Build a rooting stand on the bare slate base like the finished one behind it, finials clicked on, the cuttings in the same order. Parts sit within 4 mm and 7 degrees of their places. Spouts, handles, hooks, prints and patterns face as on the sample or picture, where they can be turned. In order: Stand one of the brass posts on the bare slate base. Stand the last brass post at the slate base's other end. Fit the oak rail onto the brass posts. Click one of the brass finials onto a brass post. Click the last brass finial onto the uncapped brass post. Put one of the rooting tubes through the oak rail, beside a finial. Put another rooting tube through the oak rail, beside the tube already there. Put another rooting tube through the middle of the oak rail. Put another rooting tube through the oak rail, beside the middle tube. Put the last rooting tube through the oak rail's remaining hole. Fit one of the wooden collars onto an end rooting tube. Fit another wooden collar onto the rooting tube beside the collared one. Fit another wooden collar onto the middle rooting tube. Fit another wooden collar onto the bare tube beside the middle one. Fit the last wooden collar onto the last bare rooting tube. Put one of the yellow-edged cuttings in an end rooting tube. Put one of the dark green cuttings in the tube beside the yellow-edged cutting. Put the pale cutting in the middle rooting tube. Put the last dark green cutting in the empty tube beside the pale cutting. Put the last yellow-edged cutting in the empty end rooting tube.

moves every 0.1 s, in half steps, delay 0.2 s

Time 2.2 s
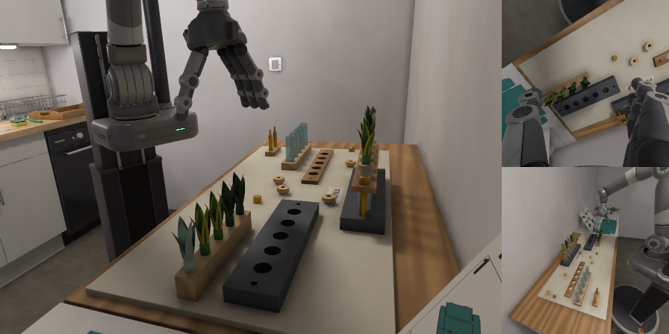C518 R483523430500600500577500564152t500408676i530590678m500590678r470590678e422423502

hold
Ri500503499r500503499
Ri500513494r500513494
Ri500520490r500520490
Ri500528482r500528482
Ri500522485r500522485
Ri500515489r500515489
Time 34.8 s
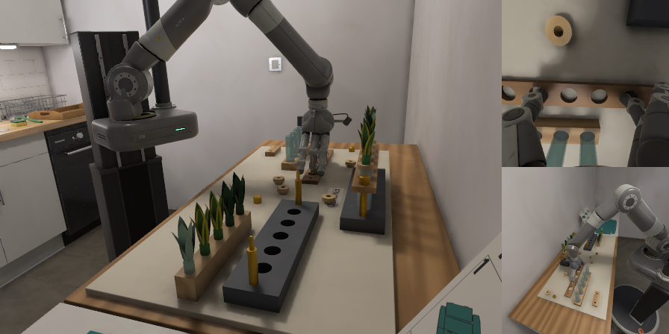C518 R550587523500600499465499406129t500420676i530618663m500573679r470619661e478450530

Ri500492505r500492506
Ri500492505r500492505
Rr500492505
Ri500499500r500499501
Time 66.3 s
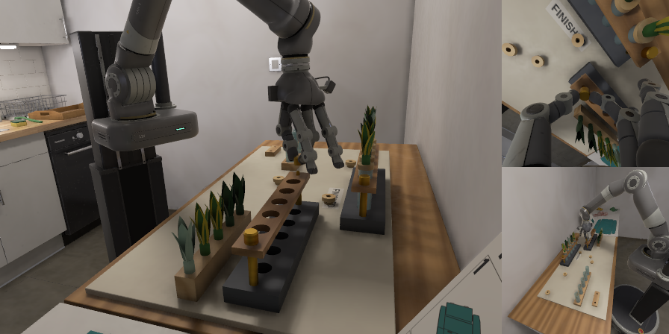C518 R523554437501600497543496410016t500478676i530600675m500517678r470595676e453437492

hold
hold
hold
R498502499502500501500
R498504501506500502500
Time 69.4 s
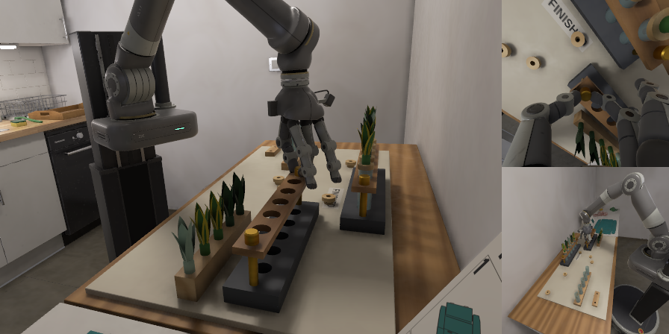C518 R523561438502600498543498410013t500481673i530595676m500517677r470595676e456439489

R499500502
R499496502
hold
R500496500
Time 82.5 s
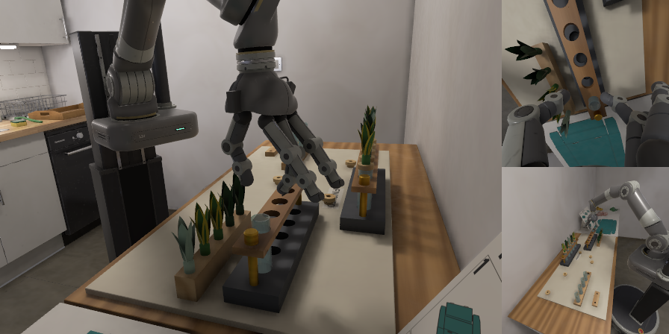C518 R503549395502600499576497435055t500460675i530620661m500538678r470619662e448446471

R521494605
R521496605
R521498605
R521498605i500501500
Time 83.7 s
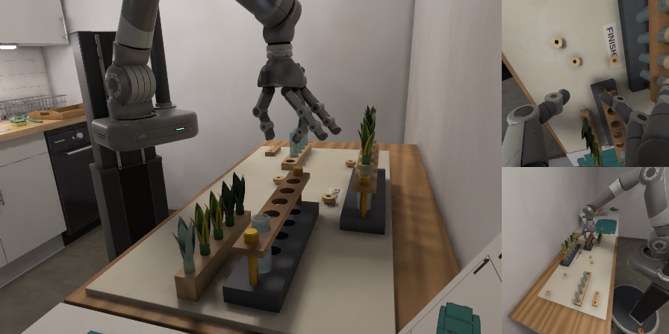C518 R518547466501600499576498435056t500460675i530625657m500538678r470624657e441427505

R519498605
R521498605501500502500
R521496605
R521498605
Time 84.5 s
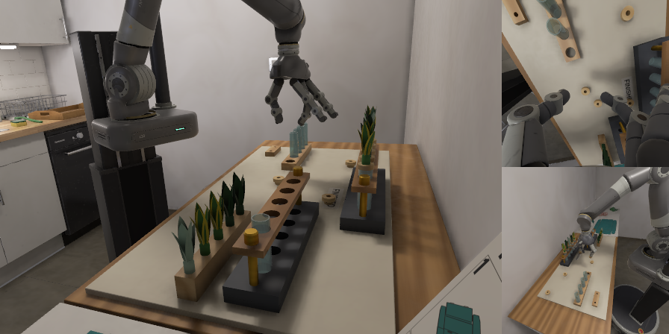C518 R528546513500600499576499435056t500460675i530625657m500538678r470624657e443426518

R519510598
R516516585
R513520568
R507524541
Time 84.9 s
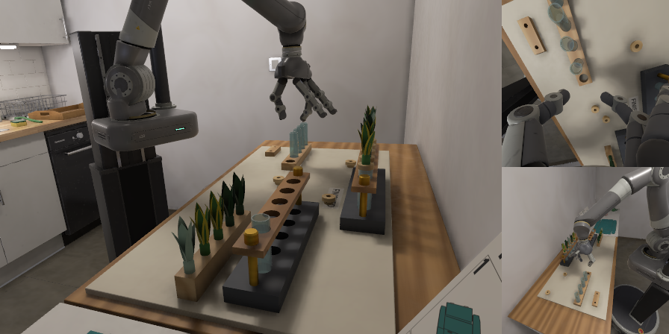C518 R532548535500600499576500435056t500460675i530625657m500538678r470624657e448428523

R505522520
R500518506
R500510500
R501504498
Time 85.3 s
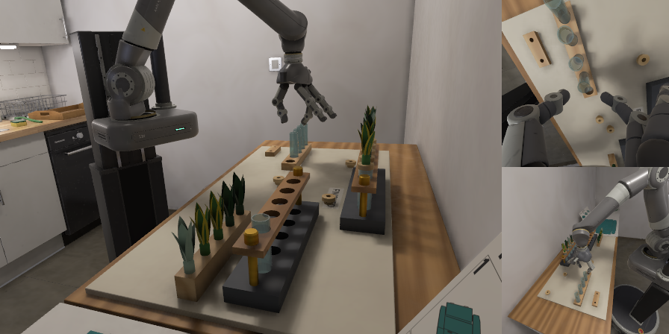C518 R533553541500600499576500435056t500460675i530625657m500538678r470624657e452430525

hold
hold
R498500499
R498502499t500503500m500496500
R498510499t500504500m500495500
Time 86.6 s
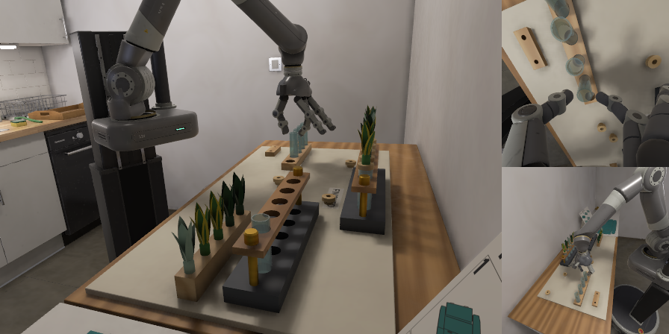C518 R533562541500600500576500435039t500466675i530625657m500529678r470624657e457432524

Rt500504500m500496500
Rt500504500m500496500
Rt500504500m500496500
Rt500499500m500499499
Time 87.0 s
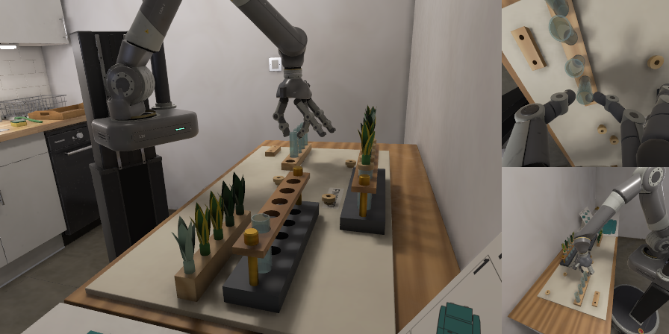C518 R533564541500600500576500435029t500471675i530625657m500523678r470624657e457433524

Rt500503499i500498502m500493497r500498502
R500498500t500508498i500494505m500486495r500493506
R500484500t500511496i500492507m500483494
R501470498i500492506m500485495r500492506
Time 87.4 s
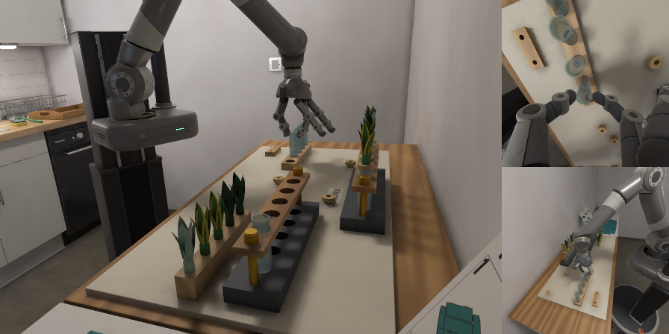C518 R533564541500600500576500435028t500471676i530625657m500522678r470624657e457433524

R499458496t500511497i500492506m500485495r500492506
R498452491i500492506r500492506
R494452467i500492505r500492505
R489456441i500492505m500484494r500492505
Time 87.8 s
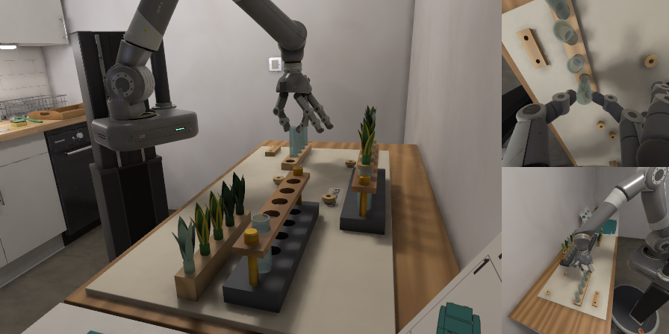C518 R533556540500600500576500435025t500473675i530614666m500521677r470614666e452430524

R485462417i500493505r500492505
R482466404i500492505r500492505
R482472400i500495503
R482476398i500501499r500497502
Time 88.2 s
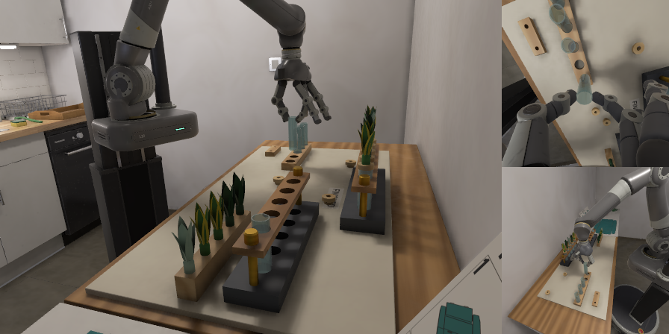C518 R530547526500600500576500435025t500473675i530606671m500521677r470604672e444426520

R482478398i500501499
R483480396i500499500
R482482398r500501499
R482480398i500496502
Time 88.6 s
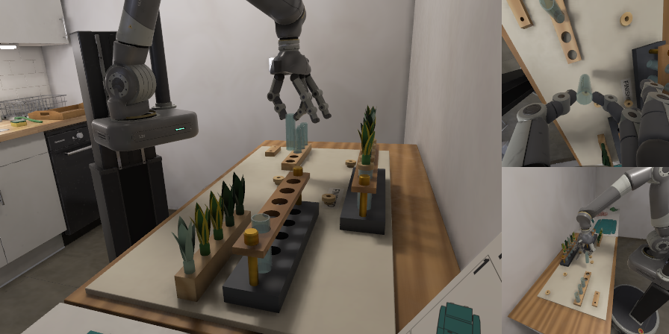C518 R526542503500600501576500435024t500473675i530603673m500521677r470600675e440425515

R482480398
R482482398i500496502r500498500
R482482398498500499500
R483480396r500496502
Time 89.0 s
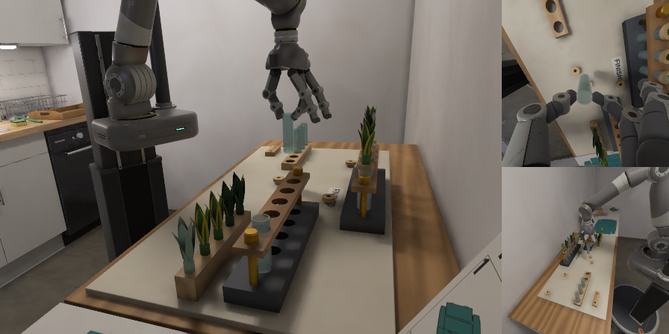C518 R521537480500600501576500435024t500473675i530599675m500521677r470601674e438425510

R483480396i500498500r500496502
R482482398
R482482398i500498500
R482482398
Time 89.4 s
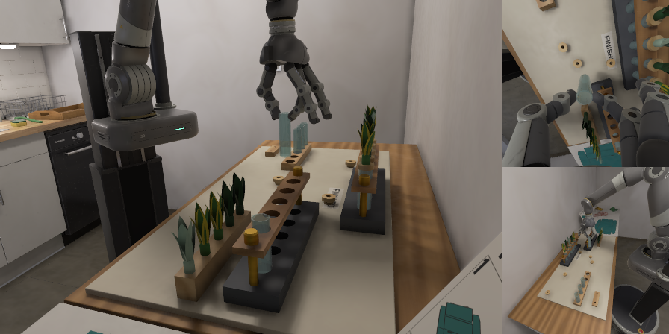C518 R517533457501600500576500435024t500473675i530596676m500521677r470596676e439427503

R483482396
R482482398498502499500
R480482397
R480482397
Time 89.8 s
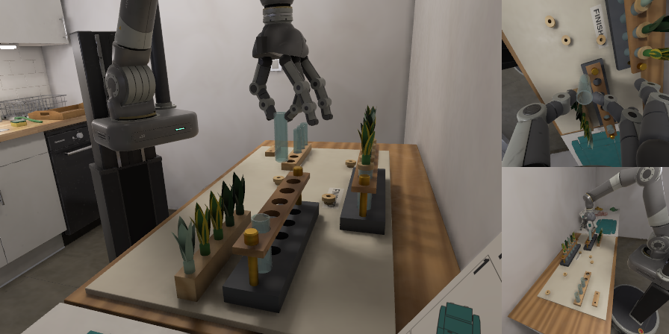C518 R513529434500600500576500435024t500473675i530594676m500521677r470595676e442431494

R483486396
R483492396
R482500398
R483510402
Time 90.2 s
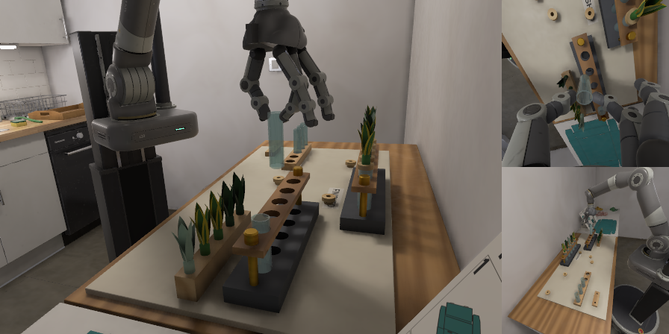C518 R509526413500600500576500435024t500473675i530594676m500521677r470595676e445435485

R486524422
R490534445
R495532472
R499526489
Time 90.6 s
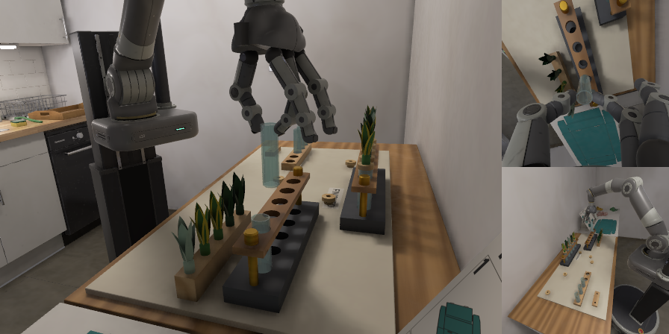C518 R505529391500600500576500435024t500473675i530594676m500521677r470595676e449447470

R501518498
R499512502
hold
hold
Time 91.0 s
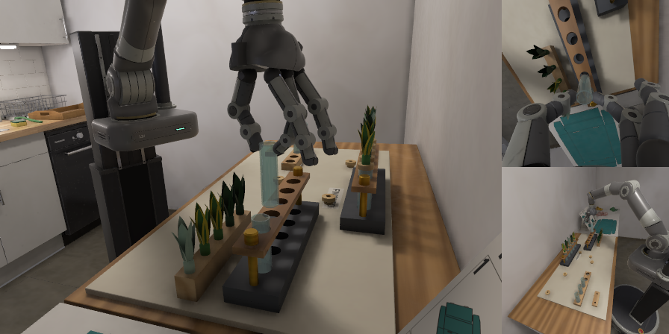C518 R505535388501600500576499435024t500473675i530594676m500521677r470595676e449449469

hold
R500502500502500499500
R500506500
R498514499502500499500
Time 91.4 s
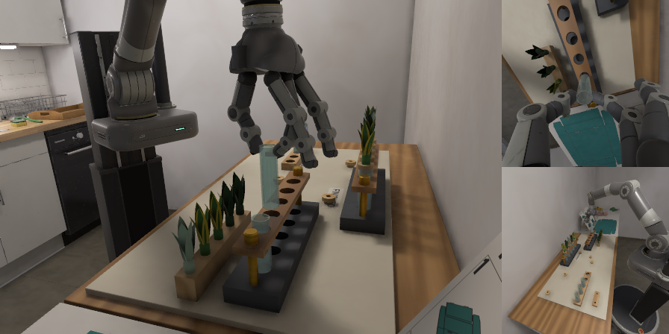C518 R505535388501600500576499435024t500473675i530594676m500521677r470595676e449449469

R500518500
R500518500
R500516500
R500520500
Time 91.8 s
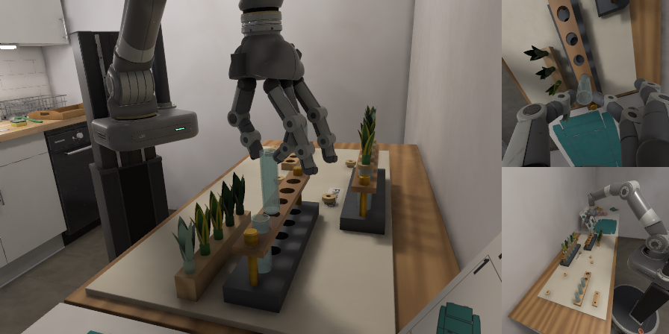C518 R505538388502600501576500435024t500473675i530594676m500521677r470595676e449450467

R500528500
R500538500
R500546500
R500546500
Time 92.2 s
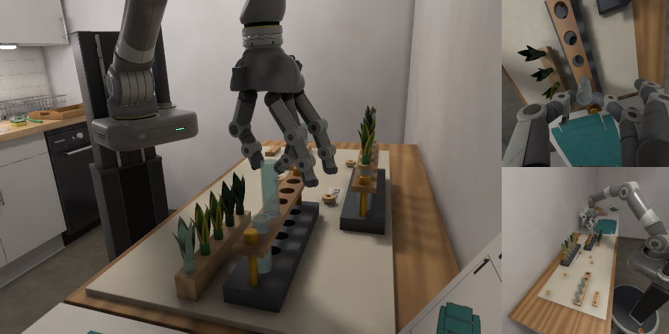C518 R505544388502600501576500435024t500473675i530594676m500521677r470595676e450451466

R498544499
R500534500
R500526500
R500520500
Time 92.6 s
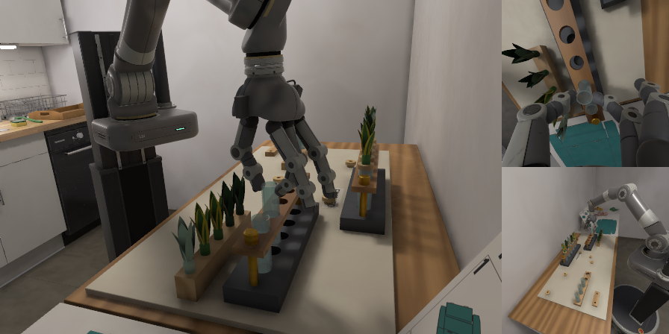C518 R504554388501600501576500435024t500473675i530594676m500521677r470595676e451454465

R500518500
R500516500
R499516502
R500512500
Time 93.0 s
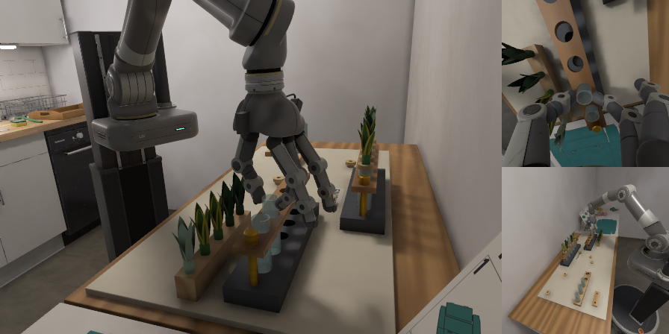C518 R505559388502600501576500435024t500473675i530594676m500521677r470595676e451455464

R500508500
R500504500
Rt500511496m500485495
R500504500
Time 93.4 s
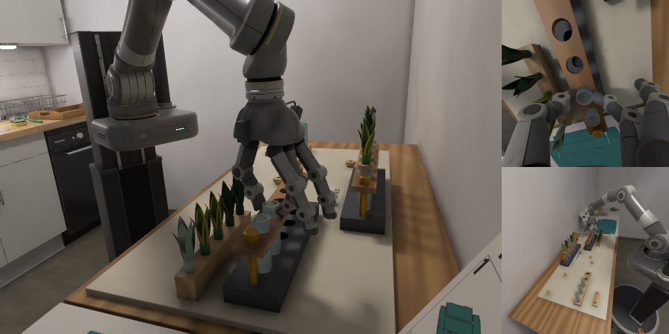C518 R505561388502600501576499435024t500473675i530594676m500521677r470595676e452455463

hold
Rt500508498m500488497
Rt500502500m500496499
R500502500t500499500m500501500
Rt500498500m500502500
R500498500t500497500m500503500
R499484502t500496500m500504500
R501470504t500487500i500514493m500514500r500514492
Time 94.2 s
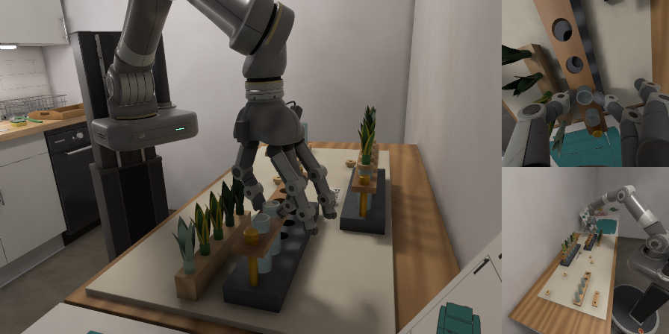C518 R505561388502600501576499435028t500472675i530594676m500524678r470595676e451455463

R504460516i500520489r500517491
R507458535t500491500r500520488
R512466563i500517488r500516489
R516474587m500502500r500512490
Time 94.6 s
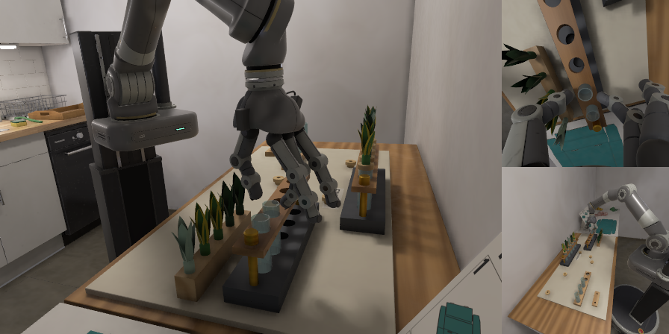C518 R505554391502600501576499435051t500462675i530609669m500536678r470608669e450451467

R518482600i500509493r500509493
R520488603501500502500i500505496
R521492605
R521494605
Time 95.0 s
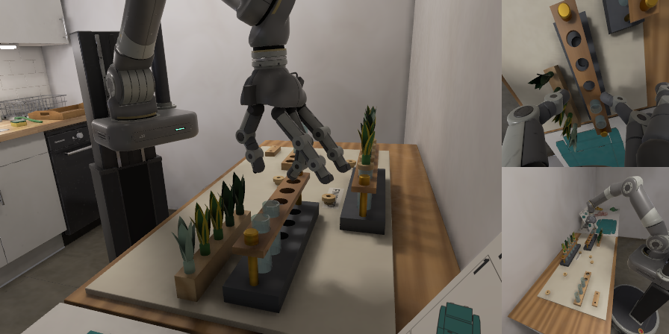C518 R509549410502600501576499435055t500459675i530622659m500538678r470623658e448440480

R519496607i500501499
R519498605
R519498605
R521496605
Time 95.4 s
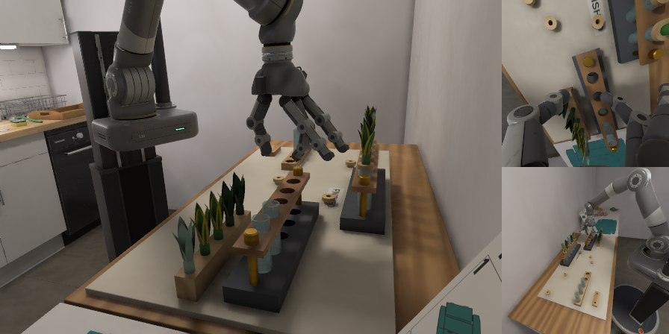C518 R514548434501600501576500435056t500459675i530624657m500538678r470624657e446433492

R521496607
R519496605499500502500
R519498605
R521498605
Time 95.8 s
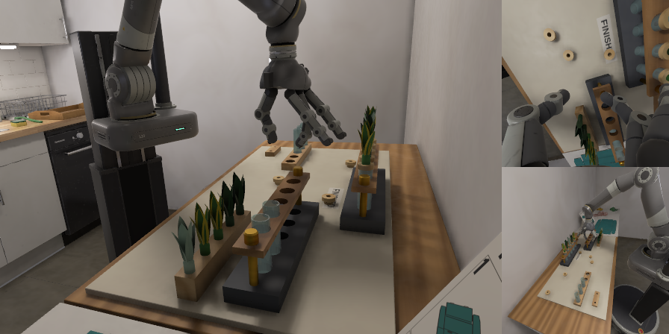C518 R519547458501600501576500435056t500459675i530624657m500538678r470624657e444429503

R521496605
R519496605
R519498607
R521498605
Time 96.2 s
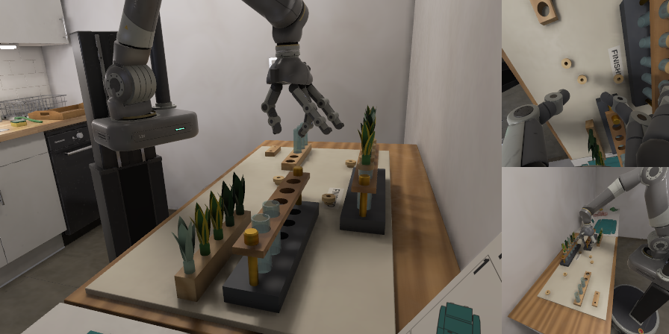C518 R524547482500600500576500435056t500459675i530624657m500538678r470624657e443427510

R521498605
R521498605
R519496607
R519498605
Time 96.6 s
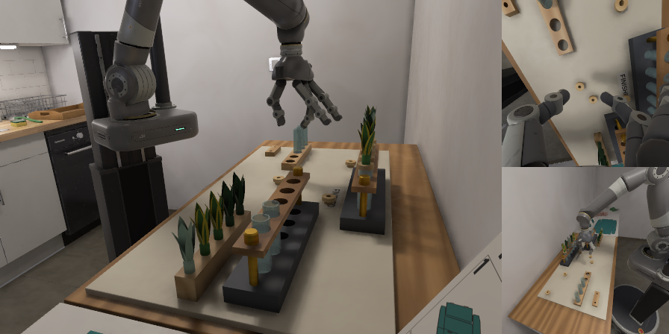C518 R528546502500600500576500435056t500459675i530624657m500538678r470624657e444426515

R521500605
R521502605
R519506605
R518510600500500500500
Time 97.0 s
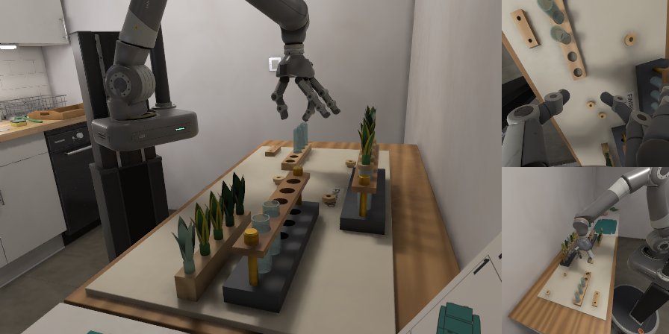C518 R533546526500600500576500435056t500459675i530624657m500538678r470624657e447427521

R516516585
R513522566
R507524541
R503522519
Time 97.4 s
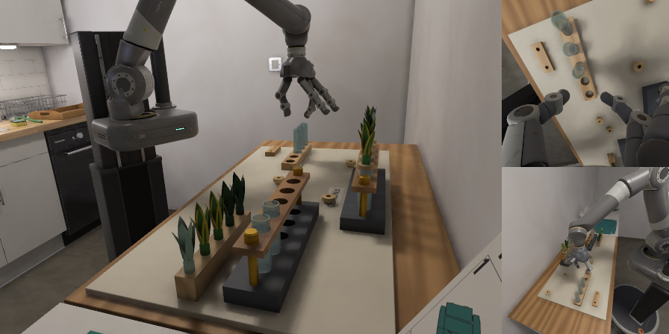C518 R537548548500600500576500435056t500459675i530624657m500538678r470624657e454431527

R500516506
R500510500
hold
hold
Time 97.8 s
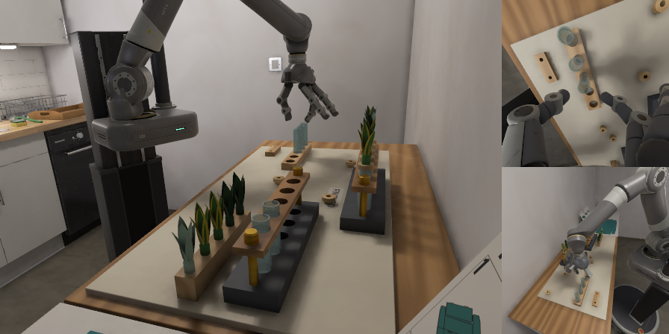C518 R538553554500600500576500435056t500459675i530624657m500538678r470624657e457433529

hold
R498510499500498500500t500504500m500495500
R498522499
R498530499t500504500m500495500
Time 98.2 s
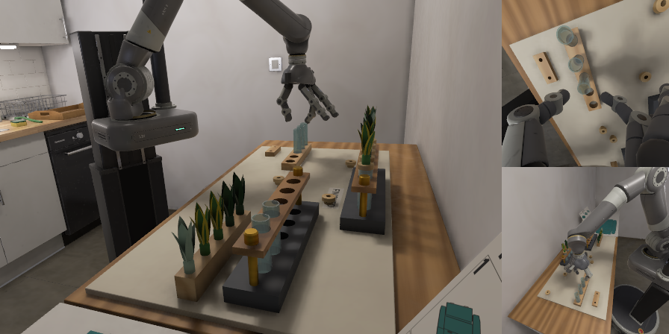C518 R538554554500600500576500435056t500459675i530624657m500538678r470624657e458433529

R496532499t500504500m500495500
R496530499t500504500m500495500
R498524499t500504500m500495500
R500516500t500504500m500495500
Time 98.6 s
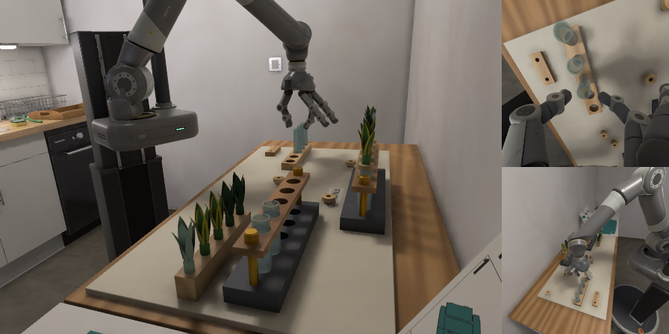C518 R538561554500600500576500435045t500464675i530624657m500532678r470624657e461435529

R500508500t500504500m500495500
R500504500t500504500m500495500
Rt500504500m500495500
Rt500504500m500495500
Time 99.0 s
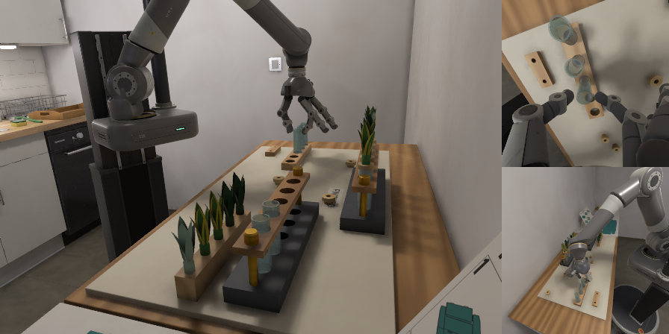C518 R538564554500600500576500435035t500468675i530624657m500526678r470624657e462436529

Rt500504500m500495500
Rt500504500m500499500
Rt500503499i500499501m500494498
R500496500t500506498i500495505m500488495r500496503
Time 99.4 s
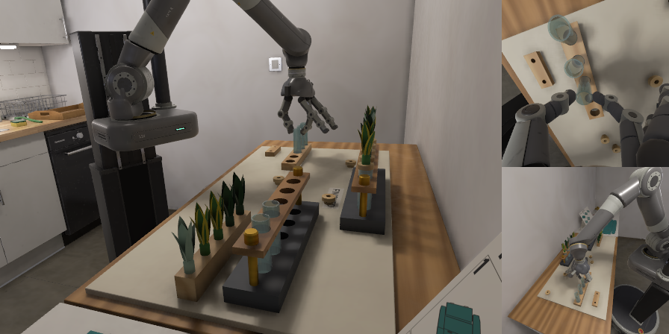C518 R538564554500600500576500435027t500471676i530624657m500522678r470624657e462436529

R500484500t500510497i500493506m500481493r500493506
R500470500i500493506m500483494r500493506
R499458498t500511497i500492506m500483494r500492506
R496452491i500492506r500492506
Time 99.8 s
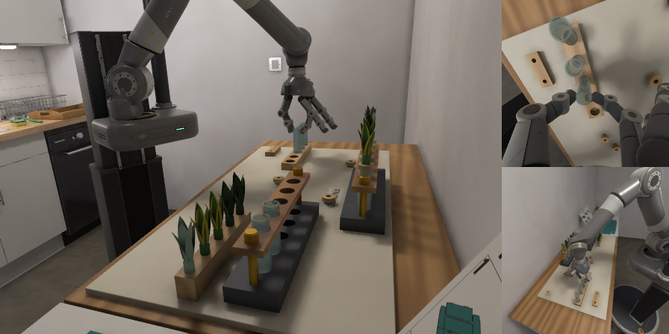C518 R538562554500600500576500435025t500472675i530619662m500520677r470620661e460435529

R494452467i500492506r500492506
R489456441i500492505r500492505
R485462417i500492505r500492505
R484466405
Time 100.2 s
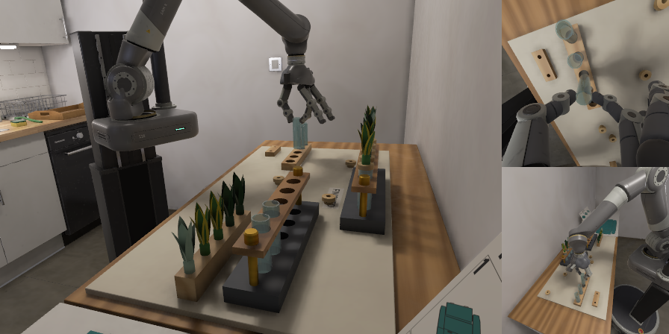C518 R537551549500600500576500435024t500473675i530611668m500520677r470611668e453430526

R482472398i500493504r500494503
R482476398
R482478398r500495503
R482478398i500497501r500495502
